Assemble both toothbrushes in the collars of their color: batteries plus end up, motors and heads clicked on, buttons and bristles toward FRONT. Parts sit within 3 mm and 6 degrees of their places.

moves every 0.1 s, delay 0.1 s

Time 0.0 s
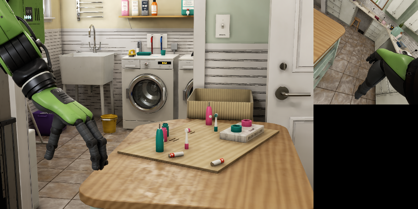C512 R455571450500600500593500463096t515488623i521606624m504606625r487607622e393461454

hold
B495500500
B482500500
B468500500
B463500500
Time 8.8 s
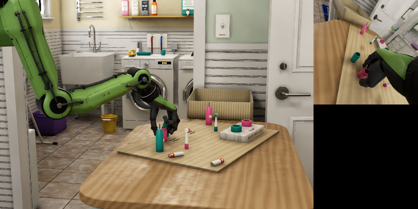C512 R502602619500600500587500550039t515520624i524574625m506574625r490540566e419566570

Ri500495500m500495500
Rt500504500i500495500m500495500
Rt500504500i500495500m500495500
Rt500504500i500495500m500495500
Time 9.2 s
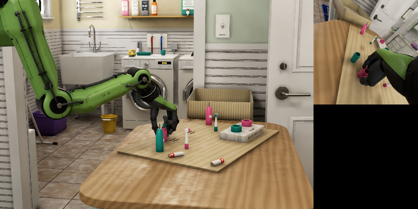C512 R502602619500600500587500550028t515525624i524568625m506568625r490540566e419566570

Rt500504500i500495500m500495500
Rt500504500i500495500m500495500
Rt499500500i500494500m500495500
Rt500506498i499497499m500497498
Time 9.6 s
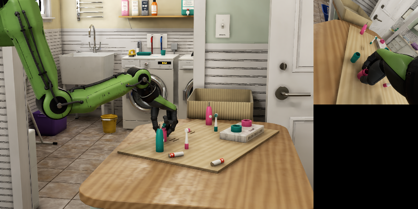C512 R502602619500600500587500550019t515528625i524563626m506563626r490540566e419566570

Rt502518494i498493497m500494496r500500498
Rt503529489i498490495m500490494r500500497
R500496500t503529489i498488495m499488495
R501489500t503527490i498486495r500500497
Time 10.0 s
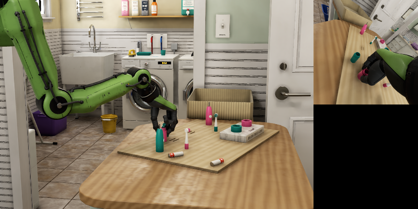C512 R502602619500600500587500550016t515530624i524562625m506562625r490540564e419566570

R506482497501503500500m499487494r500500497
R514479492501506500500
R524477487500509500500r500500497
R532477482500511500500
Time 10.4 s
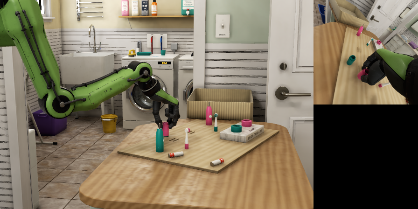C512 R504595617500600501589500546016t515531624i524561625m506562625r490540561e422566569

R536477478499512499500
R537478476499512499500r500501498
R537481473499512499500
R536484470498512499500
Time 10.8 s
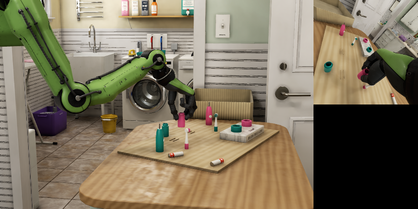C512 R519585609501600500595499531016t515531624i524561625m506562625r490541558e435561565

R533487469498511499500r500501499
R529489470498511499500
R524492473498509499500
R518494477498507499500t504526490r499501499
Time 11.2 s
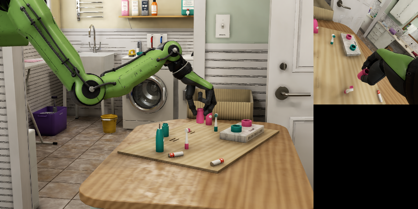C512 R532580596501600498599499514016t515531624i524561625m506562625r490542557e446555559

R512495484499505499500
R506497492
R501499498
hold
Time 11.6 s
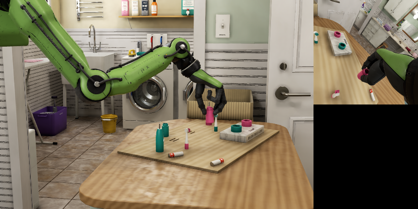C512 R538578589502600496600498506016t515531624i524561625m506561625r489543556e450553556

hold
B500500504
B500500511
B500500517
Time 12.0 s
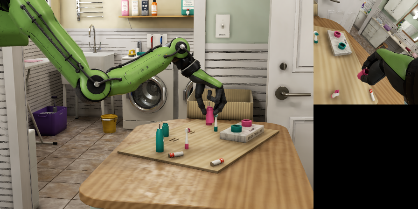C512 R538578589502600496600498507016t515531624i524561625m506561625r489543556e450553556

B500500513
B502500511
B506500519
B511500535
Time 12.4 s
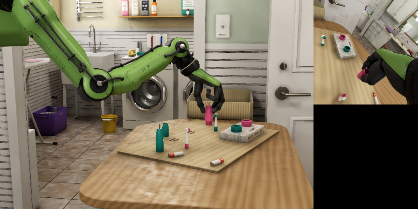C512 R538578596502600496599498510016t515531624i524561625m506561625r489543556e451553560

R501501503 B515501551
B518501562
B520501568
R500499501 B521501569
